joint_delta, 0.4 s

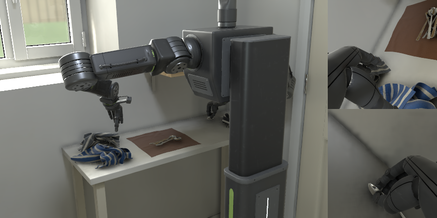R joints 13 47 -29 90 26 -40 31, 541 -338 825, 14 0 -99, 99 0 14, 0, tips 14 35 102, 19 46 105, 5 46 104, -8 36 47, -18 35 43. L joints 45 89 -74 130 58 -33 18, 382 280 951, 0 0 -100, -82 57 0, 81, tips 13 10 103, 18 -89 104, 3 -90 105, -11 -90 102, -24 -88 86. Torso joints 802. Base. Camera -877 833 1420, 82 -50 -29, -53 -85 -3

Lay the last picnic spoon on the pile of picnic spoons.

R497498508552480451523500t501512495i498490497m500493497r500500500l501499501 B500500500
